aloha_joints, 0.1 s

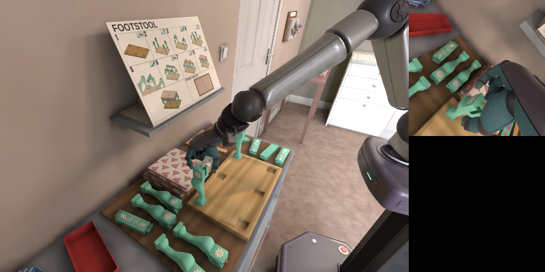R joints -11 41 21 85 -51 30 56, 633 245 240, -3 1 -100, 99 10 -3, 35, tips 15 12 125, 15 81 125, 6 44 74, -10 40 66, -21 39 60. Torso joints 742. Base. Camera 467 678 659, 29 -78 -55, -93 -36 1
[-0.192, 0.719, 0.359, 1.475, -0.884, 0.515, 0.981, 0.36, 0.015, 0.012, 0.125, 0.015, 0.081, 0.125, 0.006, 0.044, 0.074, -0.010, 0.040, 0.066, -0.021, 0.039, 0.060, 0.742, 0.000, 0.000, 0.000]

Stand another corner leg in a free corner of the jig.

[-0.096, 0.757, 0.492, 1.512, -0.852, 0.428, 0.765, 0.36, 0.015, 0.012, 0.125, 0.015, 0.081, 0.125, 0.006, 0.044, 0.074, -0.010, 0.040, 0.065, -0.021, 0.039, 0.060, 0.742, 0.000, 0.000, 0.000]
